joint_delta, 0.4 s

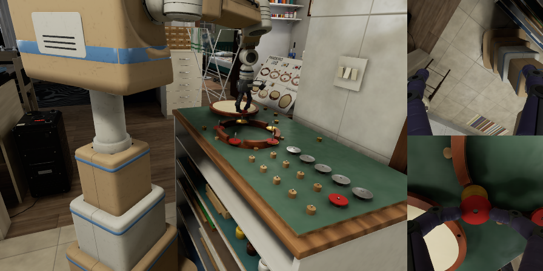R joints 85 23 -108 57 -70 7 -48, 480 -297 955, 0 1 -100, -99 11 0, 34, tips 0 -25 130, 0 25 131. L joints -10 146 23 126 -53 44 -111, 293 341 1243, 0 0 -100, 0 -100 0, 126, tips 0 75 146, 0 -74 147. Torso joints 642. Base. Camera -533 -633 1290, 81 43 -40, 47 -88 3

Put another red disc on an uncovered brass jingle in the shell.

R482486491468518504488485t500506497i500492497 B500500500
